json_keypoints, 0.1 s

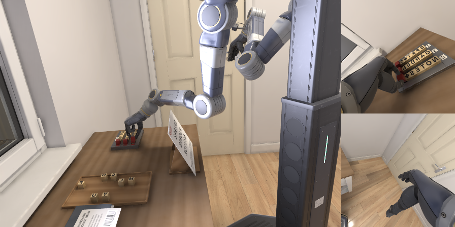R 422 -165 335, 0 0 -100, 100 0 0, 96, tips 15 -12 123, 21 106 124, 4 106 125, -13 107 122, -28 104 102. L 487 433 55, 7 14 -99, -47 -87 -16, 6, tips 16 -33 124, 16 -62 125, 7 -45 62, -10 -43 56, -22 -41 51. Base. Camera -587 724 550, 85 -40 -34, -46 -88 -10
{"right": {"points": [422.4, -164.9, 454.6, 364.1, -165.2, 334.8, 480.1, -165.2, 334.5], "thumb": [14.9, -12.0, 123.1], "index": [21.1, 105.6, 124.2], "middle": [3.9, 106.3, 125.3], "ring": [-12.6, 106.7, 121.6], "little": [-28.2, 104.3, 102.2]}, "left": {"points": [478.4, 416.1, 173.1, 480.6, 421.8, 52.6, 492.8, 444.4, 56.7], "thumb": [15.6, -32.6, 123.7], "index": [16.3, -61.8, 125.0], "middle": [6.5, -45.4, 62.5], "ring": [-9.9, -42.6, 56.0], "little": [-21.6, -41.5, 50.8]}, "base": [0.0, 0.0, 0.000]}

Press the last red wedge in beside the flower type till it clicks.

{"right": {"points": [422.4, -165.0, 454.6, 364.2, -165.2, 334.7, 480.2, -165.2, 334.5]}, "left": {"points": [478.1, 415.3, 170.0, 481.9, 423.4, 49.9, 491.2, 440.9, 53.1], "thumb": [18.2, -48.9, 118.5], "index": [18.6, -44.8, 119.0], "middle": [6.5, -45.5, 62.3], "ring": [-10.1, -42.1, 55.6], "little": [-21.3, -41.4, 50.7]}}
